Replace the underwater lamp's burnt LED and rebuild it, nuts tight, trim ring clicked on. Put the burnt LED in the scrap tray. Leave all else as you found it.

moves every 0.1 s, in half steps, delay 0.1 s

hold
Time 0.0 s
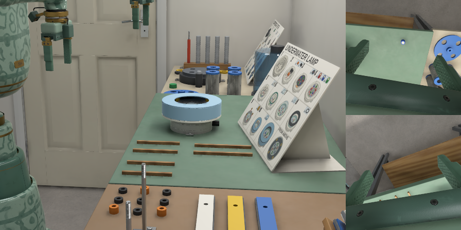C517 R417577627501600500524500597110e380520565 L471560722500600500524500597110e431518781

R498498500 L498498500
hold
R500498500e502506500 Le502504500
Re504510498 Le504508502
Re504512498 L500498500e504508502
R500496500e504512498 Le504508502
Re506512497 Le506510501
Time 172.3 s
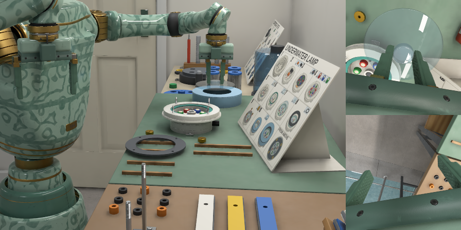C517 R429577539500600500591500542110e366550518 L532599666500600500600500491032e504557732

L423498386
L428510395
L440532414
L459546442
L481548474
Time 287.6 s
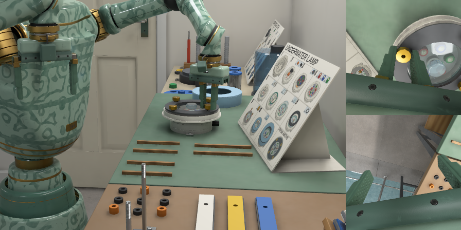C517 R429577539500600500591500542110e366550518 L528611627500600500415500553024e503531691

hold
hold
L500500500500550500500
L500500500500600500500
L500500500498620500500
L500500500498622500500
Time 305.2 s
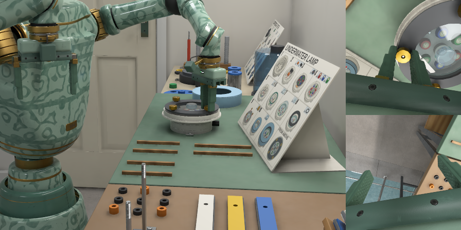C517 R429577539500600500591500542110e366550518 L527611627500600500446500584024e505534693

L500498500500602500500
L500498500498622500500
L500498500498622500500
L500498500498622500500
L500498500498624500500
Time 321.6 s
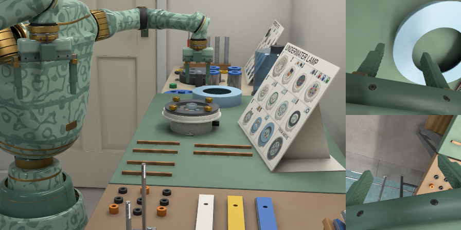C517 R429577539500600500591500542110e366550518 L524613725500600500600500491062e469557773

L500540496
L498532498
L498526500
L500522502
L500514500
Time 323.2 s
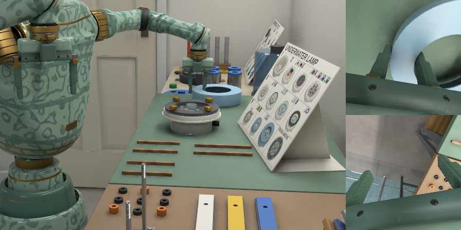C517 R429577539500600500591500542110e366550518 L524619725500600500600500490039e469557773

L500422498
L497404488
L491396473
L479422440
Re500502500 L469456405e547472469
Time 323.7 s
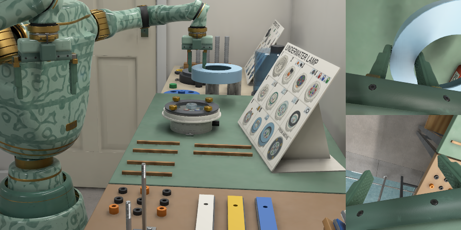C517 R429577539500600500591500542110e366550518 L522597719500600500600500491039e472554771

L465482385e558468459
L463492381e563466449
L460498380e564468441
L460498380e564464428
L460498380
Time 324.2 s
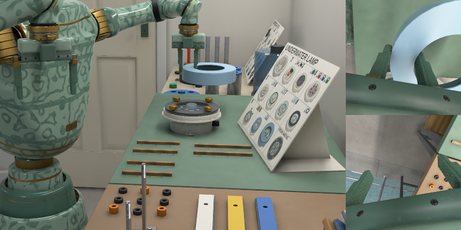C517 R429577539500600500591500542110e366550518 L512595688500600501600500491039e489545757

L461498382
L460498380
L462498379
L460498378
L461502384
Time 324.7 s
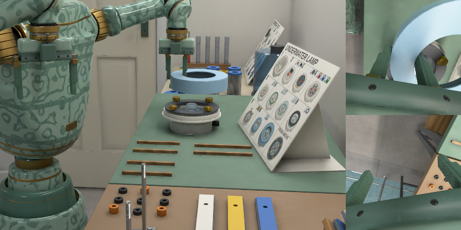C517 R429577539500600500591500542110e366550518 L501595657500600501600500491039e503537729

L469518407
L481532438
L490526469
hold
hold
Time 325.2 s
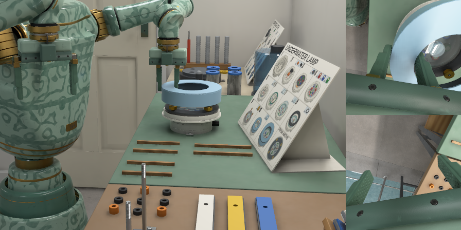C517 R429577539500600500591500542110e366550518 L497600643500600500600500491039e506537715

hold
L500504502
L500510502
L500518502
L500526502
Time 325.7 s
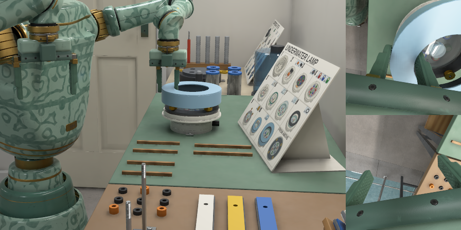C517 R429577539500600500591500542110e366550518 L497602643500600500600500491039e506538715

L498530502
L500528500
L498528500
L498524500
L498514500
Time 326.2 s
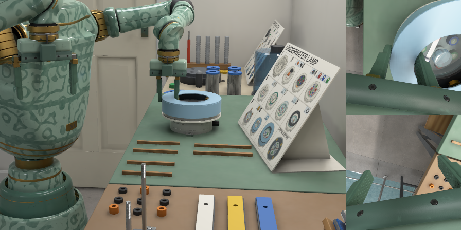C517 R429577539500600500591500542110e366550518 L497610643500600500600500491039e507543714

hold
hold
L498500500500500502519
hold
L500500500500500500500
hold
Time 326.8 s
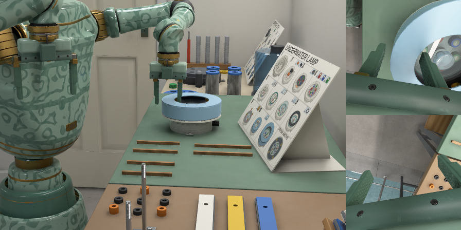C517 R429577539500600500591500542110e366550518 L497611643500600500600500491058e508544714

L500488502
L498468502
L520456498500500500540
L562460493500500500540
L586480492500500500540
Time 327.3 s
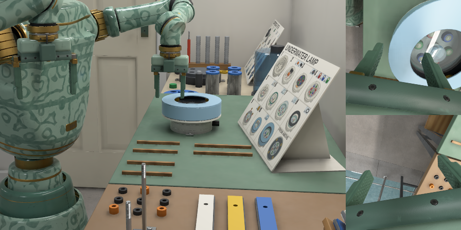C517 R429577539500600500591500542110e366550518 L502603642500600500600500491097e507541715

L584506495500500500513
L558520496
L526522499
L504516500
hold
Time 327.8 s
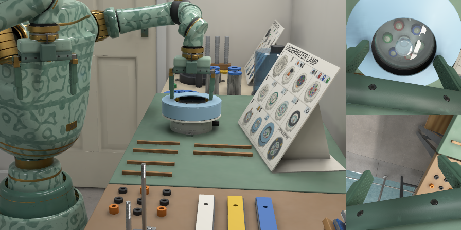C517 R429577539500600500591500542110e366550518 L515606641500600500600500491110e508545714

hold
hold
L500510500
L500518500
L500524500
L500530500
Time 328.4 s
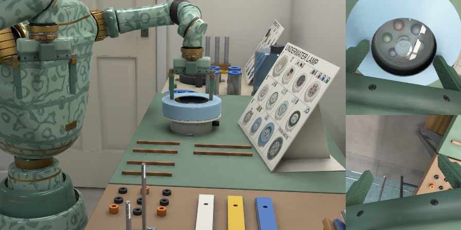C517 R429577539500600500591500542110e366550518 L515607641500600500600500491110e508545713

hold
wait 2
L498514500
L498498500
L498482500
L498460500
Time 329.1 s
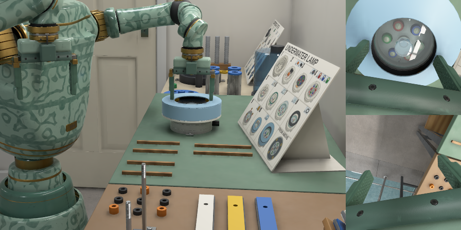C517 R429577539500600500591500542110e366551518 L515606641500600500600500491110e508544713

L491430507
L482410516
L462408536
L442418557
L426438575
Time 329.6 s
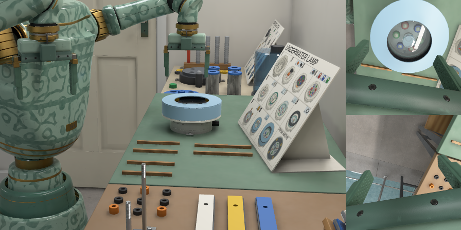C517 R429577539500600500591500542110e366550518 L510587646500600500600500491110e505534718

L420454579
L428470573
L442478557
L465488532
hold
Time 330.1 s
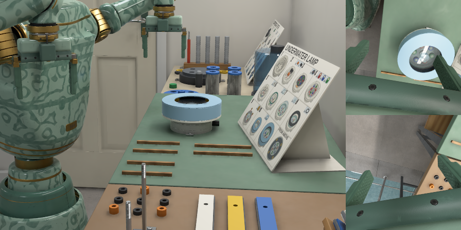C517 R429577539500600500591500542110e366550518 L492577664501600499600499491110e496526737

L498500502
hold
hold
hold
hold
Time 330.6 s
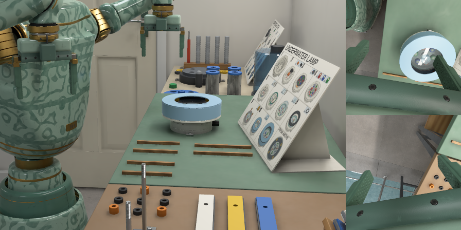C517 R429577539500600500591500542110e366550518 L492577664500600500600500491110e496526737

hold
hold
hold
hold
hold
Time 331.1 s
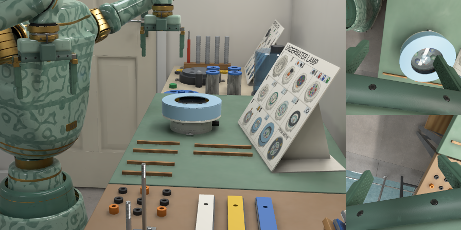C517 R429577539500600500591500542110e366550518 L492577664500600500600500491110e496526737

done
